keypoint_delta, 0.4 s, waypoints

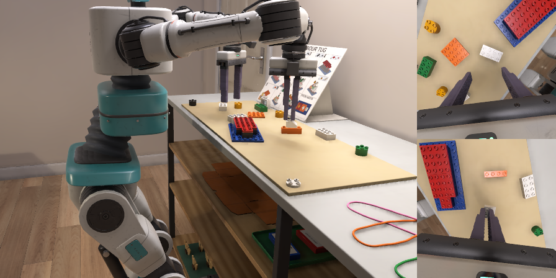R 240 255 1078, 1 100 0, 98 -1 -20, 8. L 85 257 1366, 0 100 -1, -57 0 -82, 77. Base. Camera 1204, 0 29 96, 100 -1 0

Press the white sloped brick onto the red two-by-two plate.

R453497512510499509483499493 L485508612534500485461500516 B500500500
